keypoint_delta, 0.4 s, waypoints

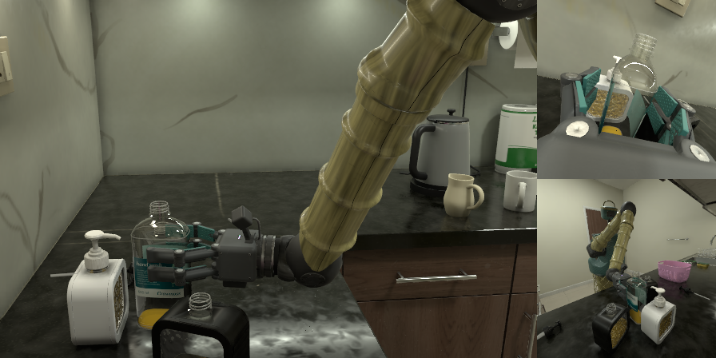R -160 327 762, -100 -1 9, 9 -1 100, 86. Camera 455, 0 27 96, 100 0 0

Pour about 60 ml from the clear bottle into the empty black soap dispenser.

R510500499
